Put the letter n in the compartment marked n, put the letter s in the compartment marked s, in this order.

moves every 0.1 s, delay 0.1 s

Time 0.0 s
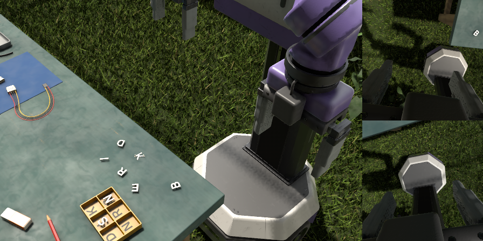C545 R497619437500600500436500577094e465553514 L541609339500600500436500577094e568534416

hold
L499501500
L493504500500502502500
L482511499499504505500
L468519499499507508500
L454528500498510512500
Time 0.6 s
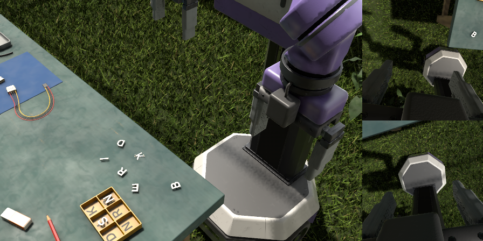C545 R497619437500600500436500577094e465553514 L538611339497600500438498579094e567534416

L440535502498512516500
L428541505497514519500
L419544508495514522500
L412545513494513525500
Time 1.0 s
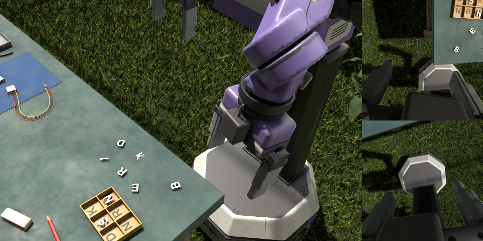C545 R497619437500600500436500577094e465553514 L519623340481598499450491586094e565536410

L409543517493511526500
L410540521492508527500
L415536522491504526500
L423533523490500524500
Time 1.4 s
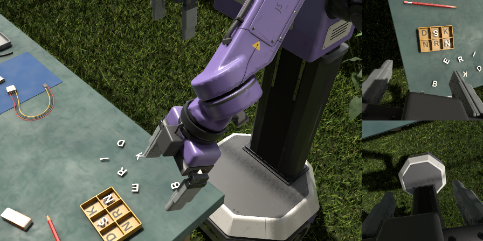C545 R497619437500600500436500577094e465553514 L490637345454589496465486593094e561541402

L434529522490495520500
L446526520490491516500
L459523518491488511500
L471521516492486505500e498525469
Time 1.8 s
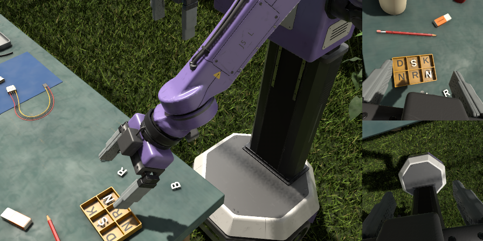C545 R497619437500600500436500577094e465553514 L468647352437576485463488592094e558548392

L483520515494486500500e498524473
L493519515496486496500e499523475
L501518514498487493500e501522477
L505516513500488492500e501520481
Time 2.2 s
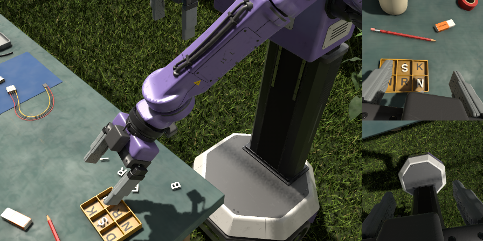C545 R497619437500600500436500577094e465553514 L463653357440574470449494586094e557556383

L509514512501490491500e501517484
L510512511502492491500e500514488
L509509510502494493500e500510491
L506506507501496495500e501507494
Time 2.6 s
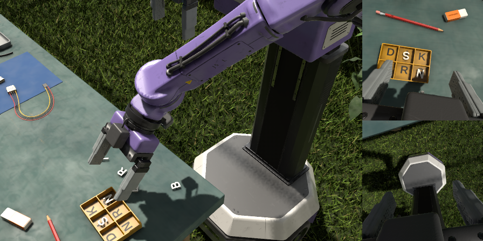C545 R497619437500600500436500577094e465553514 L465658361451580465440499580094e558561377

L503503504501498497500e500504497
hold
hold
hold
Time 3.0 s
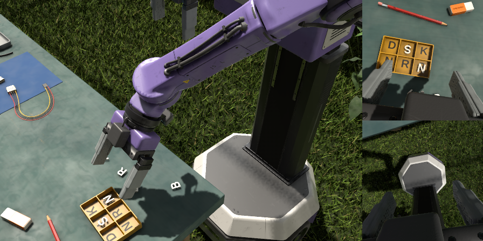C545 R497619437500600500436500577094e465553514 L466659362455582464438500578094e558563376

L499503500500500500460
L497507499500500500460
L495512497500500500460
L494515496500500500460
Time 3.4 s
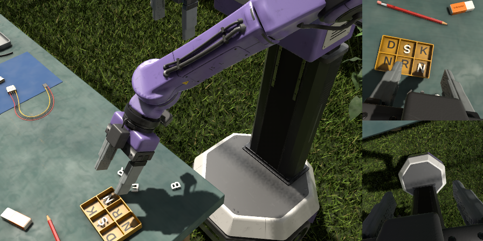C545 R497619437500600500436500577094e465553514 L466660362455582464438500578054e557564376

L494515496500501500460
L495512497500500500485
L497507498
hold
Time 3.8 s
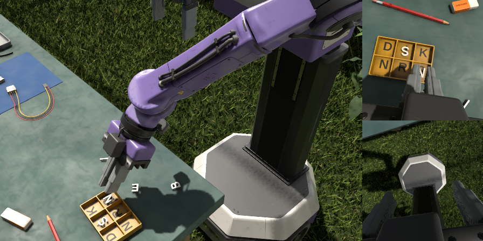C545 R497619437500600500436500577094e465553514 L464665361455582465438500578011e555568376

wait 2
L498504498
L496507496
L495510496
L496510496
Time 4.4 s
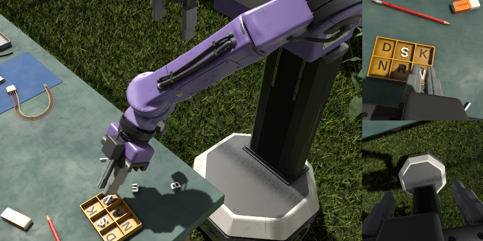C545 R497619437500600500436500577094e465553514 L463666360455582464438500578011e554569376

L497510498
L499509499
L500508500
L500506499
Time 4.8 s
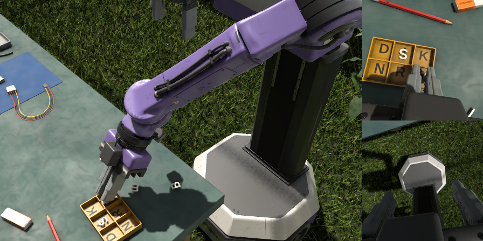C545 R497619437500600500436500577094e465553514 L462669359456582465438500578011e552572376

hold
hold
hold
hold
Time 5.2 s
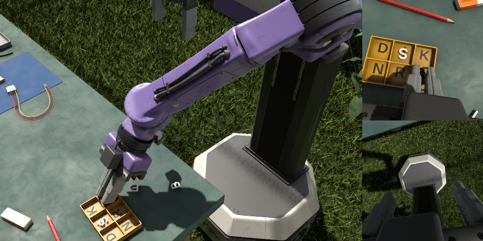C545 R497619437500600500436500577094e465553514 L462671359455582464438500578011e552573376

L501500500500501500504
hold
L500500500500500500507
hold
hold
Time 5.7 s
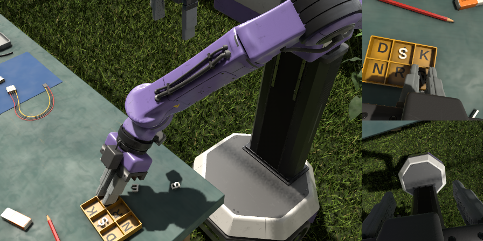C545 R497619437500600500436500577094e465553514 L462671359455582465438500579016e552573375

hold
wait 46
L500503500
L500508500
L501510500500501500500
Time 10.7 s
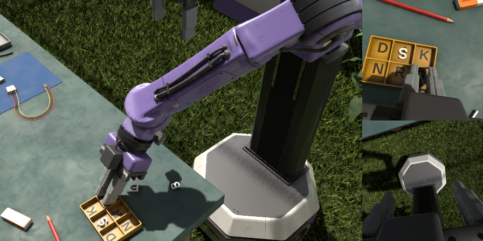C545 R497619437500600500436500577094e465553514 L462671359455582464438500578016e552573376

L500511500500502500500
L500512500500504500500
L500512501501505499500
L500513501501505499500
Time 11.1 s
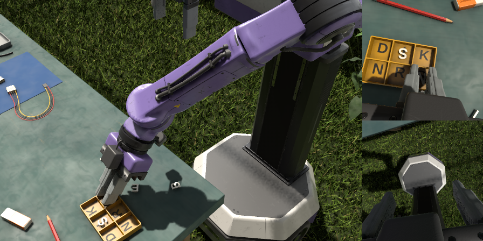C545 R497619437500600500436500577094e465553514 L462671359453581464439500579016e551573375

L501513501501505498500
L501513501501505498500
L501514500
hold
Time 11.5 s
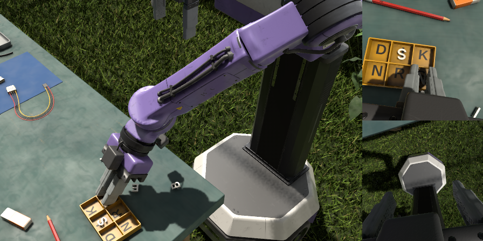C545 R497619437500600500436500577094e465553514 L462671359452581467443500582016e552573375

L501514500
hold
L501515500
hold
L501516500
L501513500
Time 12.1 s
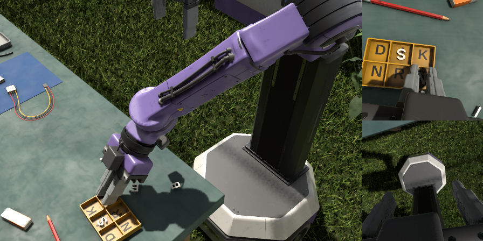C545 R497619437500600500436500577094e465553514 L462672359451581467444500583016e552574374

L501508500
L501505500
hold
hold
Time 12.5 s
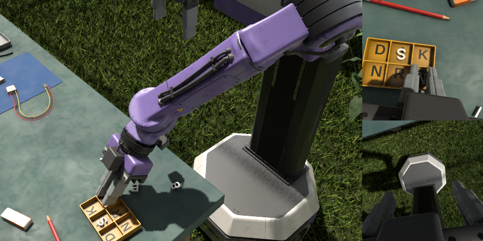C545 R497619437500600500436500577094e465553514 L462672359452581467444500583016e552574374

hold
L500504500
L500503500501500499492
L500503500500500499492
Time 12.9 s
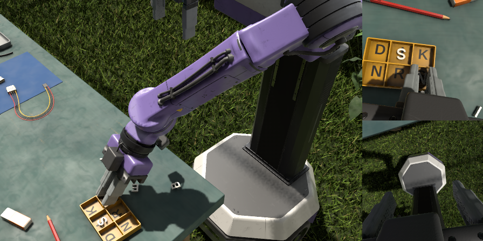C545 R497619437500600500436500577094e465553514 L462672359452582468444500583016e552574374

L500503500500500499493
L500503500500500500493
L500503500500500500493
L501501500500497500500
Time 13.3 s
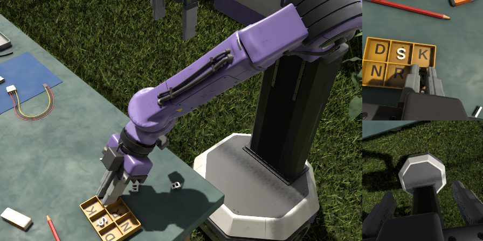C545 R497619437500600500436500577094e465553514 L462672359452582468444500583014e552574374

L501500500500495499500
L501500500501494499500
L500500500
hold
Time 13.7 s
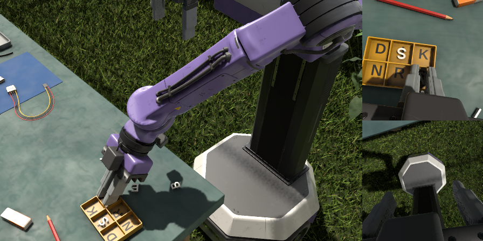C545 R497619437500600500436500577094e465553514 L462672359454582466440500580014e552573375

hold
hold
L500496500
L500491500
L500487500
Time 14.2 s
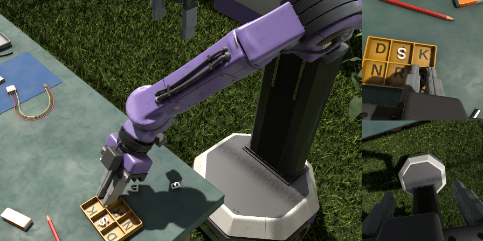C545 R497619437500600500436500577094e465553514 L462672359455582466439500580014e552573375

L502486497499500500500
L512488485497500498500
L523491470494500496500
L532497460492500494500
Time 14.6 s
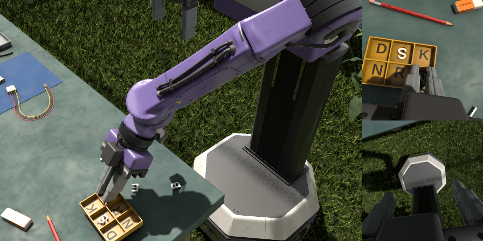C545 R497619437500600500436500577094e465553514 L464667357455582464439502580014e553571375

L532502459492500494500
L524504471
L513503484497500497500
hold
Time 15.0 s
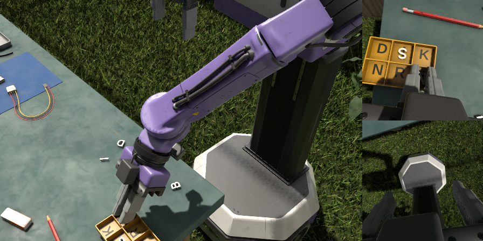C545 R497619437500600500436500577094e465553514 L473668345460581458440511579014e558568372

hold
hold
hold
R487502496496501499460 L497500503500500501500
R473504490492501498460 L494500508501501501500
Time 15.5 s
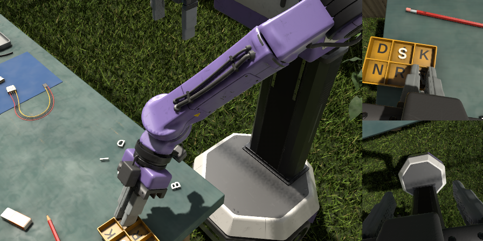C545 R497619437500600500436500577094e465553514 L474668345461582458440512579014e558568372

R456511480487502496460 L491500513501502501500
R447517471484502495460 L488500516502502501500
R445523462482502495460 L487500518502502502500
R447527455482502495481 L487500518502502502500
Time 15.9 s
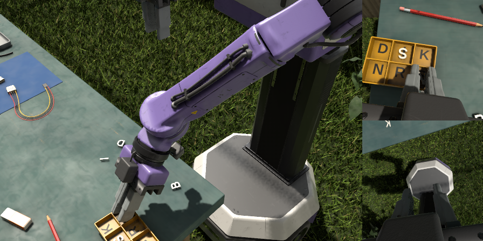C545 R486622432504599489438511577019e461558518 L471668348459582459441511580014e557568373

R451530450482503496500 L487501519502503502500
R454532447481503496500 L487501519502503501500
R457534445481503496500 L487502519502503501500
R460534444481503495500 L487503518502502502500
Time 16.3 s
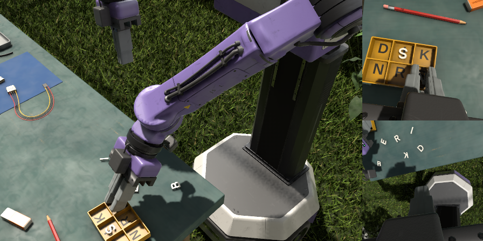C545 R470631417509595470441529575000e455569516 L467668354456582462443508582014e555569374

R464535442481503495500 L490504515502502502500
R467535440480503495500 L492505511502502502500
R471536439480503496500 L496506507
R474537438480503496500 L498506503502501501500
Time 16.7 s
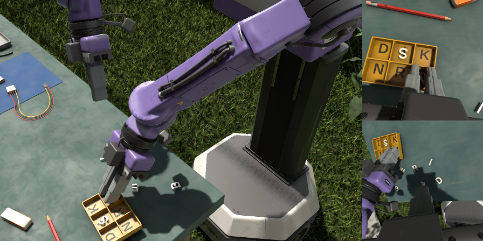C545 R457642398513586451445547569000e452581508 L463669359454582465445505583014e553571375

R478537437481503496500 L499506501
R483537436481503495500 L500504500502500501500
R490537434480503495500 L500503500502500501500
R497536436480503495500 L501502500502500501500
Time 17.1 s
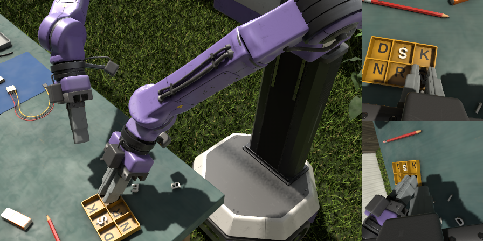C545 R449654378515574435450563559000e452597496 L463671360453582467446503584014e553572375

R505530445482503496500 L501502500502500501500
R510523457485503496500
R510513474489502498500
R507506486 L500500500
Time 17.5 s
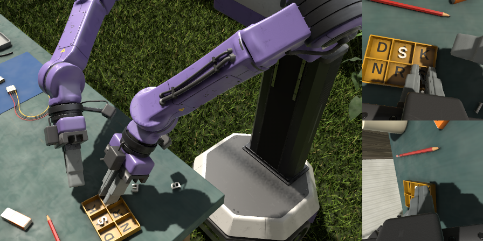C545 R449665360517559421455576547000e460614483 L463672360452582469446500584014e553573374

R503501495
hold
hold
hold
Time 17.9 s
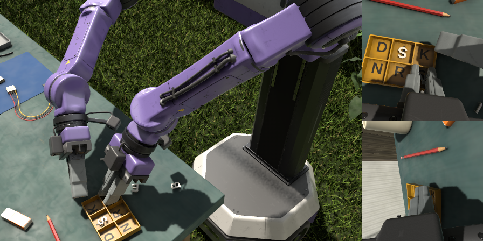C545 R451666357517555418456579543000e462618481 L463672360452582469446500584014e553573374

R503504498
R506509497
R507511496
R505511497
R503508498
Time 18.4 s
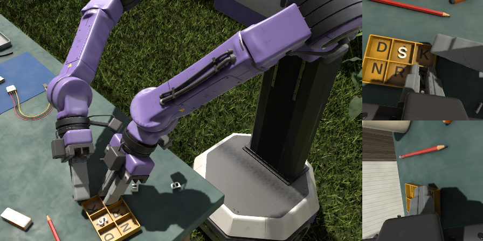C545 R452668356517554418456579543000e463619480 L463672360452582469446500584014e553573374

R500506500
R500503500 L500498500
L501496501
L501493501
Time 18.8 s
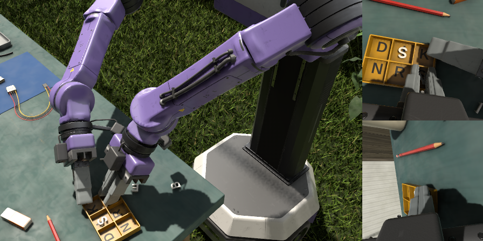C545 R453670355517554418456579543000e464620480 L463672360452582469446500584014e553573374

L501491501
L501490500
L501490500
L501493500
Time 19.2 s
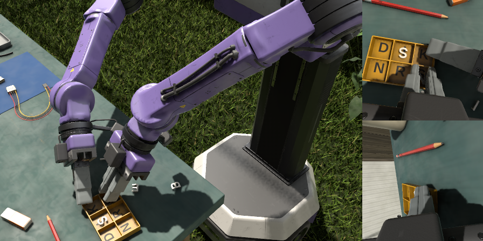C545 R453670355517554418456579543000e464620480 L463669360452582469446500584014e554571374

hold
hold
hold
R500497500 L502498497
R499492502 L504497493499500499500
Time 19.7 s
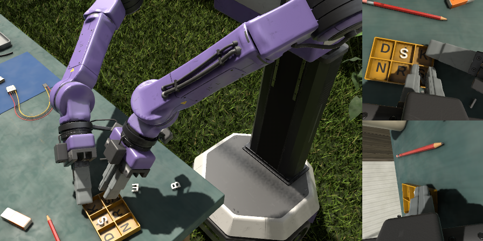C545 R453670355517554418456579543000e464620480 L463668360452582469446500584014e555570374

R496484509501502500500 L508497487498500499500
R492478518502503501500 L510497484497500498500
R489474532504505502500e473463533 L512498482496500498500
R487473543504506503540e471455541 L512499481496500498500
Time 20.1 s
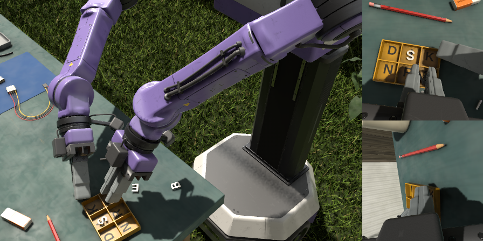C545 R452667357515555418456578544000e461617483 L465667357453582467446502584014e557569373

R487473552505507503540 L512500481496500498500
R488475556505507503540 L512500480497499498500
R489476558505507503540 L512500481497499498500
R490478557505506502539 L512501481497499497500
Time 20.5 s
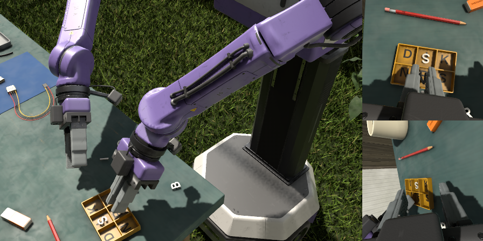C545 R447658372507559420457574551054e452602497 L469667351455582464446507584014e558568372

R492482550505506502500 L511503484497500498500
R494487540504505502500 L508504488497500498500
R497492524
R499497512
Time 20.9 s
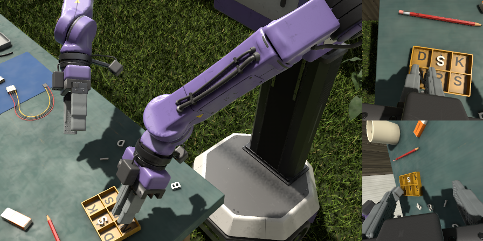C545 R444652389500563422459571557093e450590511 L473667345457581461446511583014e560568371

hold
hold
hold
R500499500
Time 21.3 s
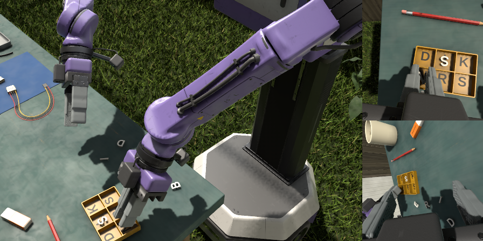C545 R444651392499564423459570559093e450588514 L473668344458581460446512583014e560568371

L501501500
L501503500
L501505500
L501506500
L500505501
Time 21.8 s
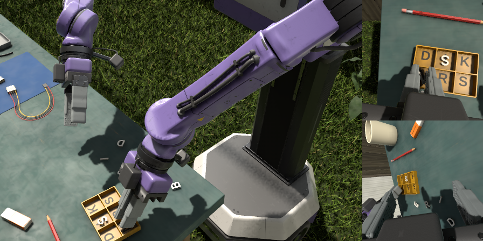C545 R444651392499564423459570559093e450588514 L473669344458581460446512583014e559568371

L499504502
L499503502503500502500
L499503501508500506500
L500503500511500507500
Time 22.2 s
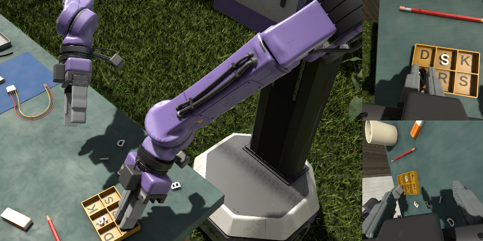C545 R444651392499564423459570559093e450588513 L473670345457582461445511583014e559569371

hold
hold
L500500500
hold
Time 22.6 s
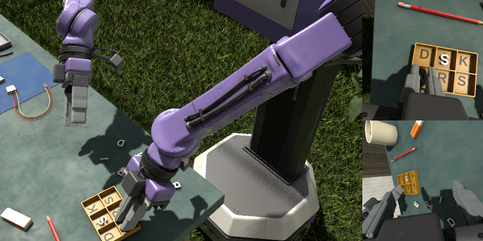C545 R444651392499564423459570559093e450588513 L473671345452582469445500584014e563571367

hold
hold
L500500500500500500510
L500500500500500500506
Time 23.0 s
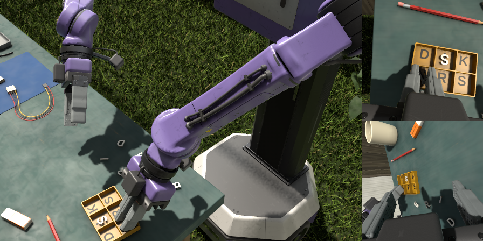C545 R444651392499564423459570559093e450588513 L473671345452582469445500584014e563571367

hold
hold
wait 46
L500500500500500500495
hold
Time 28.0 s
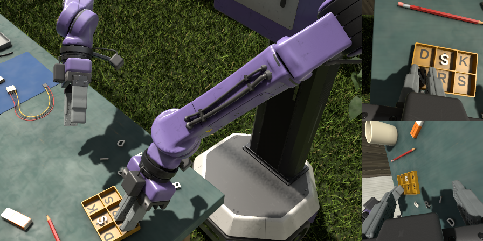C545 R444651392499564423459570559093e450588513 L473671345452582469445500584016e563571367

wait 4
L500496500
L500492500500499500500
L500488500
L498487501
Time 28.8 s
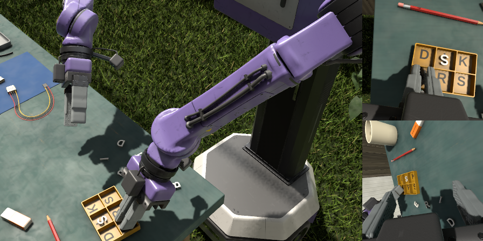C545 R444651392499564423459570559093e450588513 L473670345452582469445500584011e563571367

L489489504
L477491508
L469494510
L468497511
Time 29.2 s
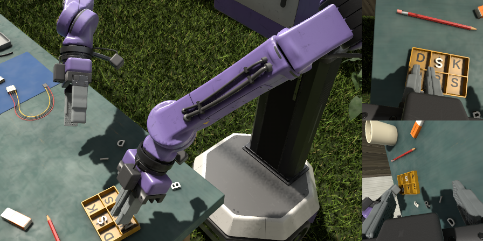C545 R444651392499564423459570559093e450588513 L470666346453582468445500583011e562570368

L477498508
hold
L496499501
L499500500500500501500
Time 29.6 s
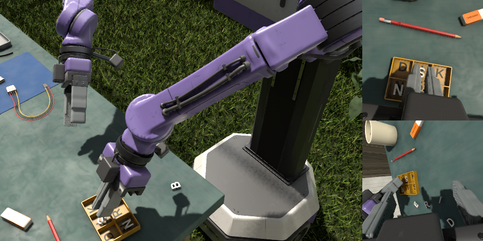C545 R444651392499564423459570559093e450588513 L462666349453582468445500583011e557573371

L500500500
hold
hold
L499502499
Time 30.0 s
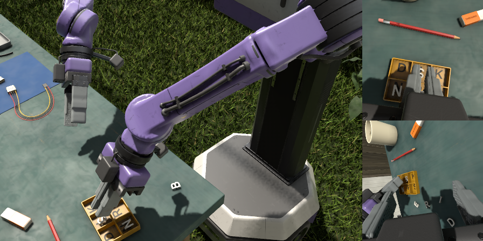C545 R444651392499564423459570559093e450588513 L462666349452582468444500583011e557573371

L497506497
L496508497500501500500
L497510498
L498509499
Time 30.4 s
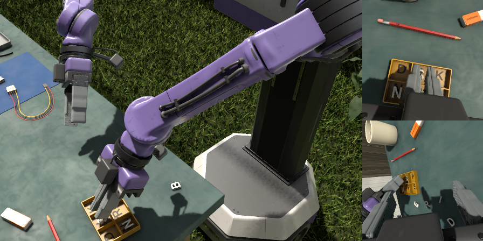C545 R444651392499564423459570559093e450588513 L461667348452582468445500583011e556574371

L500509500
L500508500
L500506500
hold
